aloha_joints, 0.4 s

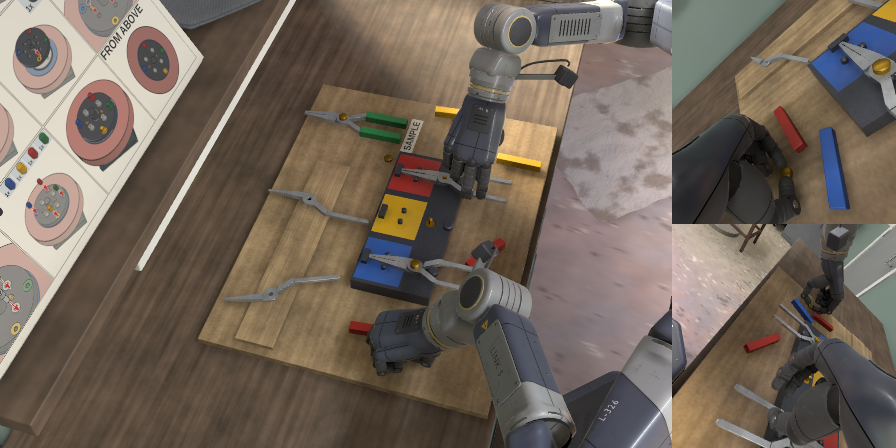R joints 55 63 -78 107 89 -79 -43, 403 -111 69, 4 0 -100, 3 100 0, 18, tips 15 30 124, 24 63 125, 6 63 126, -10 40 66, -21 39 60. L joints 59 82 -111 121 34 -65 79, 437 188 9, 0 0 -100, -100 -1 0, 3, tips 18 -33 106, 18 -58 108, 6 -44 74, -10 -40 66, -21 -39 59. Torso joints 496. Base. Camera 267 815 1094, 24 -59 -77, -95 -32 -5
[1.036, 1.424, -1.938, 2.109, 0.597, -1.133, 1.371, 0.03, 0.018, -0.033, 0.106, 0.018, -0.058, 0.108, 0.006, -0.044, 0.074, -0.010, -0.040, 0.066, -0.021, -0.039, 0.059, 0.956, 1.093, -1.355, 1.863, 1.558, -1.379, -0.746, 0.19, 0.015, 0.030, 0.124, 0.024, 0.063, 0.125, 0.006, 0.063, 0.126, -0.010, 0.040, 0.066, -0.021, 0.039, 0.060, 0.496, 0.000, 0.000, 0.000]

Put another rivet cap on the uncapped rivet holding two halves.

[1.036, 1.437, -1.921, 2.117, 0.618, -1.141, 1.367, 0.00, 0.018, -0.035, 0.105, 0.019, -0.055, 0.106, 0.006, -0.044, 0.071, -0.010, -0.040, 0.064, -0.021, -0.039, 0.056, 0.954, 1.127, -1.324, 1.869, 1.595, -1.399, -0.730, 0.19, 0.015, 0.030, 0.124, 0.024, 0.063, 0.125, 0.006, 0.063, 0.126, -0.010, 0.040, 0.066, -0.021, 0.039, 0.059, 0.496, 0.000, 0.000, 0.000]
